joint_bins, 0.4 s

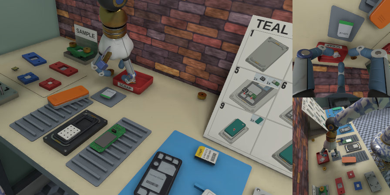R joints -23 35 -32 92 36 47 -102, 619 39 52, 25 13 -96, 19 96 18, 40, tips 0 -29 133, 24 14 132, -24 14 133. Torso joints 414. Base. Camera 127 -359 407, 71 42 -57, 55 -83 7

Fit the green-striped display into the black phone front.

102 119 111 156 117 109 173 72 128 128 128 128 128 128 128 128 128 128 128 128 128
